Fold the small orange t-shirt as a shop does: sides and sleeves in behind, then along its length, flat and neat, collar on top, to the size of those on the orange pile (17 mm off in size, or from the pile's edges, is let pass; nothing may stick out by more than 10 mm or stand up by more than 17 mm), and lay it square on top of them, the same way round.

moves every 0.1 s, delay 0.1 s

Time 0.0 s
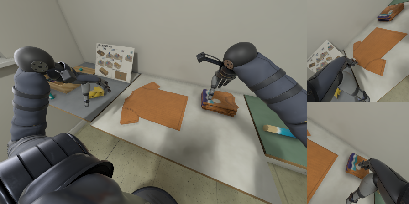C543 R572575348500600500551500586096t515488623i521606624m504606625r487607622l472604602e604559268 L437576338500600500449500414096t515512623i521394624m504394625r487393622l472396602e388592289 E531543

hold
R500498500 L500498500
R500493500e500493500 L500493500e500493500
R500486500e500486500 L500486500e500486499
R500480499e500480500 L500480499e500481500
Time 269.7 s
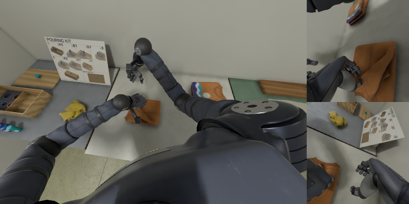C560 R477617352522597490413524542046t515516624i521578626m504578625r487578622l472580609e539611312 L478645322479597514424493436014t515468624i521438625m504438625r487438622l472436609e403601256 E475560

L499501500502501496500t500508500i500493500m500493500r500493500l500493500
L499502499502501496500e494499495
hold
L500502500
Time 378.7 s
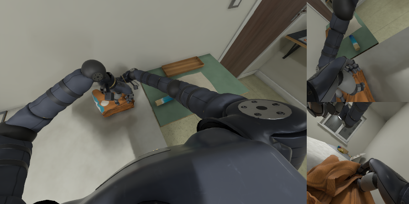C560 R425637341440573469435432466000t515545621i521558625m504557624r487556622l472558609e529598322 L462616315473595485417469453037t515479624i521427625m504427626r487427622l472425610e394581264 E475560

Rt502510496i499490496m501497499r500498500l500498500
Ri499489496m501496499r500498500l501498500
Rt501511496
hold
R501499500l500499500
R501498501i499488496m500496498r500499500
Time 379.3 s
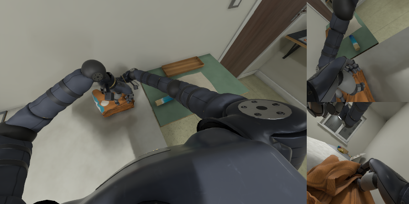C560 R426637341440573469435432466000t516545621i521558625m505557625r487553622l473555609e529598322 L462616315473595485417469453037t515479624i521427625m504427626r487427622l472425610e394581264 E475560

R502498502t502511495l500499500
R503496502m500495498
R504495503t502512495l500499500
R505495504
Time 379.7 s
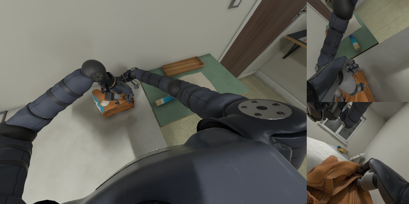C560 R427636342440573469435432466000t516545621i521558625m504556624r487552622l473554609e530598323 L462616315473595485417469453037t515479624i521427625m504427626r487427622l472425610e394581264 E475560

R506495505i499487495r500499500
R506494506
R507494507
R508495507500501500500
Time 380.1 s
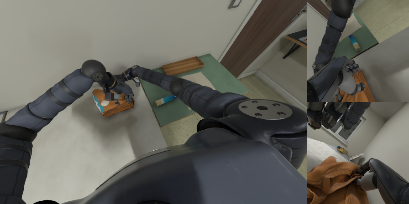C560 R429633344440573469435432466000t516545622i521558626m504556625r487551622l472554609e532597324 L462616315473595485417469453037t515479624i521427625m504427626r487427622l472425610e394581264 E475560

R508495507
R509496507499501500500
R509496507499501500500
R509497507500502500500
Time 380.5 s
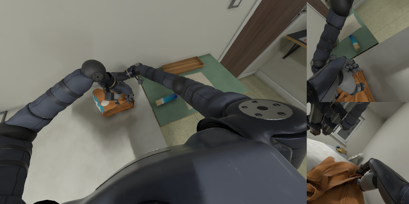C560 R433631348439573469434432468000t516545622i521558626m504556625r487551622l472554609e536596326 L462616315473595485417469453037t515479624i521427625m504427626r487427622l472425610e394581264 E475560

R509498508
R510499508500501500500
R510499508500501500500
R510500507500501500500
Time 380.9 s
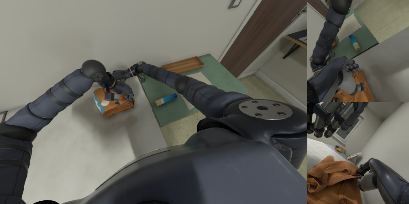C560 R437631351438573471434432469000t516545622i521558626m504556625r487551622l472554609e539596327 L462616315473595485417469453037t515479624i521427625m504427626r487427622l472425610e394581264 E475560

R509500506500502500500
R509500507
R509500506500501500500
R507500505
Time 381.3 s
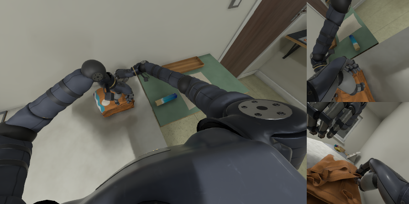C560 R441631355438573472433432470000t516545622i521558626m504556625r487551622l472554609e542596327 L462616315473595485417469453037t515479624i521427625m504427626r487427622l472425610e394581264 E475560

R505500503500501500500
R503500502
hold
hold
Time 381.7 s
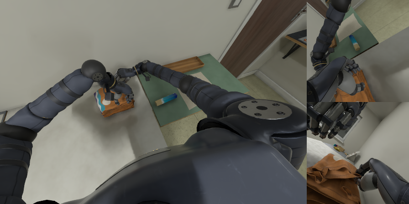C560 R443631356437573473433432471000t516545622i521558626m504556625r487551622l472554609e544596327 L462616315473595485417469453037t515479624i521427625m504427626r487427622l472425610e394581264 E475560

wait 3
L500500500500499499500r500499500l500499500
L499500499501498499500t500501500i500499500m500499500
L498500499501497499500
R500499500 L497500499501496498500t500502500i500498500m500498500r500499500l500498500
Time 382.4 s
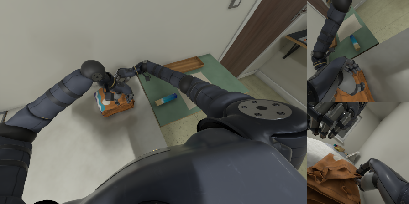C560 R443631356438573473433432471000t516545622i521558626m504556625r487551622l472554609e544596327 L462616314474595485418470451037t515479624i521427625m504427626r487426622l472425610e394581263 E475560

L497500498502494496500
L496500498503493495500t500502500i500498500m500498500r500498500l500497500
L495500497504491495500
L494500497505490494500t500503500i500498500m500498500r500497500l500498500
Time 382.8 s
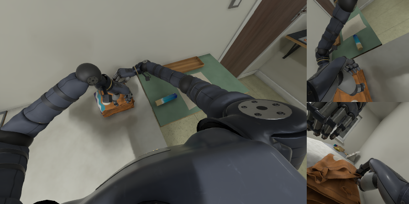C560 R443631356438573473433432471000t516545622i521558626m504556625r487551622l472554609e544596327 L460616314480597486421476444041t515481624i521425625m504425626r487425622l472423610e391583259 E475560

L493500497506489493500
L492500497506488493500t500503500i500497500m500497500r500497500l500497500
L492500498507488494500
L492501498507489494500t500503500i500497500m500497500r500497500l500497500
